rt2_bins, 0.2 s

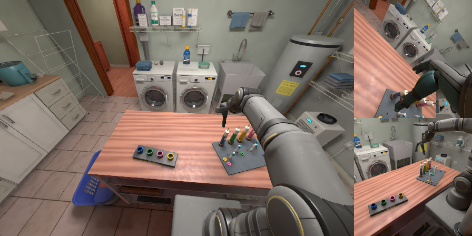R 464 -17 325, 0 0 -100, 100 0 0, 81, tips 13 -10 103, 20 89 104, 5 90 105. Base. Camera 22 166 724, 73 6 -68, 9 -100 0

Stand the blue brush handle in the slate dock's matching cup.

0 128 128 126 126 129 128 0 128 128 128 128 128 128 128 128 128 128 128 128
